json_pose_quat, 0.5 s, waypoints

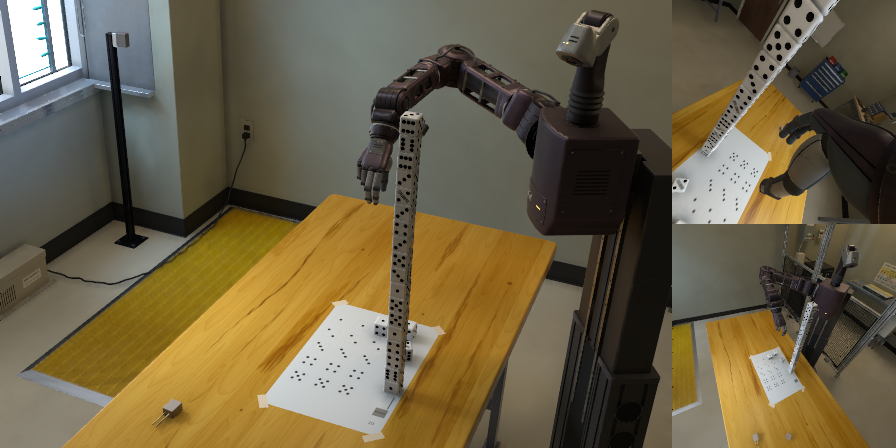R 427 -144 441, 1 1 -100, 45 89 1, 57, tips 13 5 104, 20 74 105, 5 74 105, -8 34 55, -18 33 50. Base. Camera 661 1537 1261, -7 -88 -47, -100 7 2
{"arm": {"position": [0.427, -0.144, 0.441], "rotation": [0.005, 0.230, 0.973, 0.005], "gripper": 0.057, "thumb": [0.013, 0.005, 0.104], "index": [0.020, 0.074, 0.105], "middle": [0.005, 0.074, 0.105], "ring": [-0.008, 0.034, 0.055], "little": [-0.018, 0.033, 0.050]}, "base": [0.000, 0.000, 0.000]}

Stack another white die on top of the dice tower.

{"arm": {"position": [0.406, -0.192, 0.249], "rotation": [0.003, 0.230, 0.973, 0.000], "gripper": 0.058, "ring": [-0.008, 0.034, 0.054]}}
